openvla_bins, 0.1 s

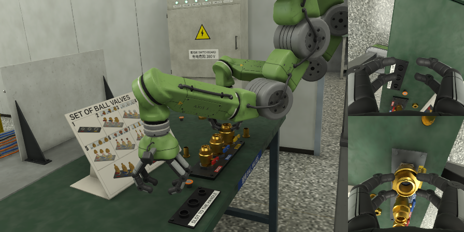R 214 56 1319, 7 95 29, 94 3 -35, 39, tips 19 -28 131, 18 27 131, -18 27 130, -18 -27 130. L -27 181 790, 8 95 29, -96 -1 27, 37, tips 19 27 130, 18 -26 131, -18 -26 130, -18 26 131. Base. Camera 532, -8 -95 -29

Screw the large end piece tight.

128 128 128 131 155 137 50 128 128 128 128 128 128 128 128 128 128 128 128 128 128 128 128 128 128 75 128 128 128 128 128 128 128 128 128 128 128 128 128 128 128
